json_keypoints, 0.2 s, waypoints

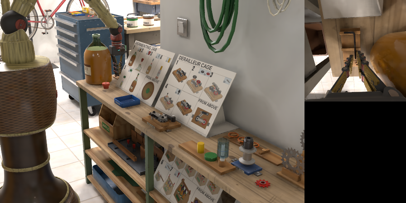R 576 395 42, 2 0 -100, -94 -34 -2, 13. Base. Camera 334 -1958 708, 18 92 -35, 98 -20 -1
{"arm": {"points": [573.1, 394.8, 161.7, 591.2, 400.1, 42.0, 560.3, 389.0, 41.4]}, "base": [0.0, 0.0, 0.000]}

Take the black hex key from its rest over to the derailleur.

{"arm": {"points": [572.2, 394.2, 155.4, 590.6, 399.7, 35.8, 559.7, 388.6, 35.0]}, "base": [0.5, -0.4, 0.000]}
